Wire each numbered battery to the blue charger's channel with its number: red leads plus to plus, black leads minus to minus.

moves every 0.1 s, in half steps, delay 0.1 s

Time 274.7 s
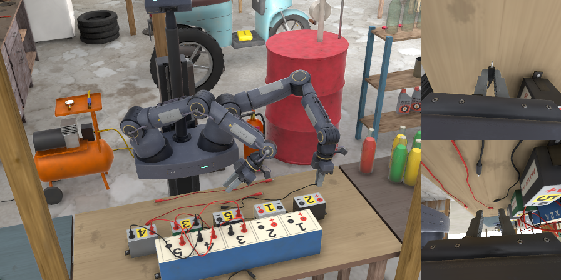C532 R502790632426565483523501403028e481711668 L599809655488599496521498402011e587722729

R503506504498500500500 L503546504502498498515
L498520502
hold
hold
hold
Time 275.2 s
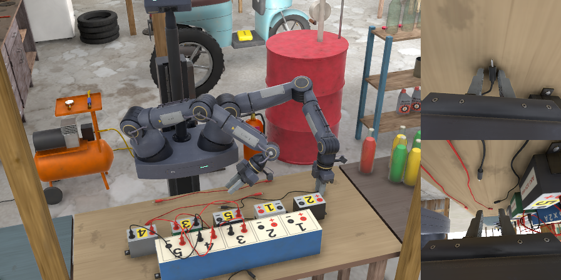C532 R503791633425564482523500403028e483716668 L600818656490599497523500403026e588729727

hold
L498498500
hold
R496496501
L498496500
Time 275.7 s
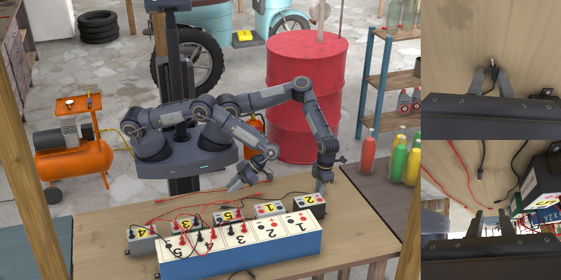C532 R503791633425564482523500403028e483716668 L600818656490599497523500403026e588729727

hold
hold
L498498500
R498500502 L498496500
R497504505500502498500 L498486500501498496500
